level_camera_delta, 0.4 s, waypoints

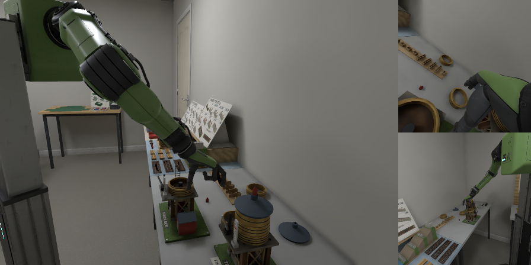R 33 370 685, 6 100 -3, 97 -5 23, 96, tips 15 -12 123, 24 105 124, 7 106 125, -10 40 66. Base. Camera 524, 1 26 97, 100 -3 0

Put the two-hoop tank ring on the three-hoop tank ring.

R590584489503555498500i500500500m500499500r500500500 B500500500
